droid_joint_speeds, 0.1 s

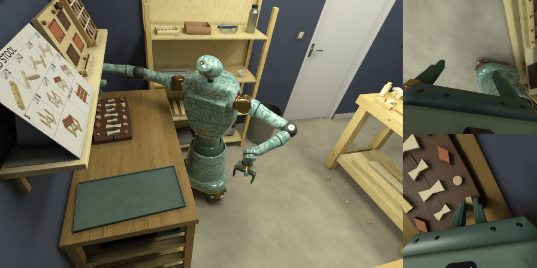R joints 118 92 -90 40 136 -115 143, 339 -770 935, 31 14 -94, 41 -91 0, 18. L joints 26 82 -46 124 86 -81 67, 348 383 701, 0 0 -100, 0 -100 0, 110. Torso joints 212. Base. Camera 1382 469 1869, -71 -28 -64, -42 90 8

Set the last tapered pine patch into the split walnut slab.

[-0.08, 0.01, -0.09, 0.01, 0.05, 0.16, -0.11, 1.00, 0.00, 0.00, 0.00, -0.01, 0.00, 0.00, -0.01, 0.00, 0.000, 0.000, 0.000, 0.00]
